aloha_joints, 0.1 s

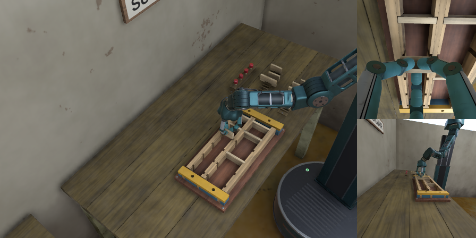R joints 36 33 62 -34 -79 -107, 468 -342 102, 8 2 -100, 26 96 4, 10, tips 0 -13 150, 9 5 151, -14 8 152. Torso joints 842. Base. Camera 1109 301 1260, -34 -55 -77, -80 60 -7
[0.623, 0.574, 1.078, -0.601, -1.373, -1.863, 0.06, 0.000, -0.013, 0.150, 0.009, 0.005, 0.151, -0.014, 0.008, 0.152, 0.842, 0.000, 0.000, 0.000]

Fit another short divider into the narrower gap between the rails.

[0.627, 0.564, 1.085, -0.592, -1.363, -1.861, 0.00, 0.000, -0.010, 0.148, 0.002, 0.001, 0.147, -0.004, 0.002, 0.147, 0.842, 0.000, 0.000, 0.000]
